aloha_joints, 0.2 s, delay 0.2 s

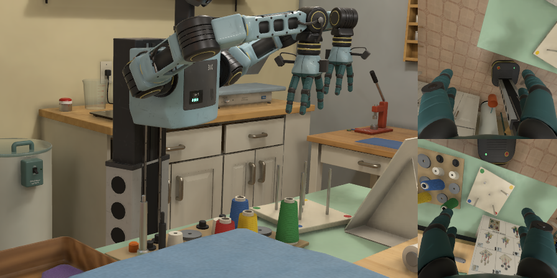R joints 118 28 -98 83 114 -98 -35, 494 -108 306, 0 0 -100, 0 100 0, 112, tips 19 -66 131, 19 66 131, -19 66 131, -19 -66 131. L joints 142 57 -124 98 117 -98 126, 449 300 315, 0 0 -100, 0 -100 0, 112, tips 19 66 131, 19 -66 131, -19 -66 131, -19 66 131. Torso joints 710. Base. Camera 1075 -1655 524, -48 86 -19, 87 49 3
[2.474, 0.991, -2.156, 1.719, 2.050, -1.710, 2.191, 1.00, 0.019, 0.066, 0.131, 0.019, -0.066, 0.131, -0.019, -0.066, 0.131, -0.019, 0.066, 0.131, 2.057, 0.483, -1.714, 1.442, 1.985, -1.713, -0.613, 1.00, 0.019, -0.066, 0.131, 0.019, 0.066, 0.131, -0.019, 0.066, 0.131, -0.019, -0.066, 0.131, 0.710, 0.000, 0.000, 0.000]

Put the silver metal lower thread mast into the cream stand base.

[2.475, 0.990, -2.156, 1.720, 2.050, -1.711, 2.193, 1.00, 0.019, 0.066, 0.131, 0.019, -0.066, 0.131, -0.019, -0.066, 0.131, -0.019, 0.066, 0.131, 2.058, 0.557, -1.716, 1.509, 1.974, -1.715, -0.633, 0.94, 0.019, -0.058, 0.131, 0.019, 0.058, 0.131, -0.019, 0.058, 0.131, -0.019, -0.058, 0.131, 0.710, 0.000, 0.000, 0.000]
